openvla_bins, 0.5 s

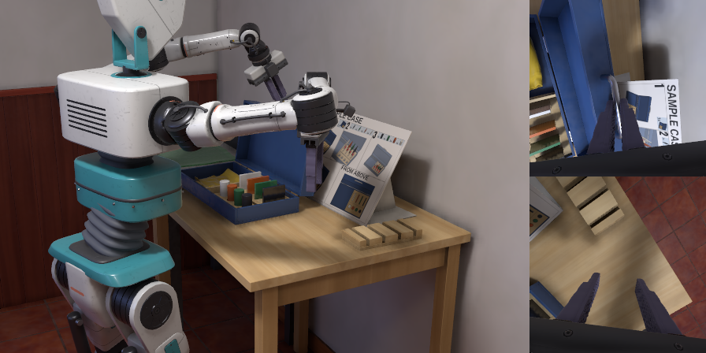R 129 17 1799, 0 95 31, -29 30 -91, 60. L 62 -228 2214, 41 77 49, 77 -58 26, 9. Base. Camera 744, 0 -95 -31

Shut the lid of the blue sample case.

128 128 128 128 128 128 119 105 127 115 125 125 134 1 128 128 128
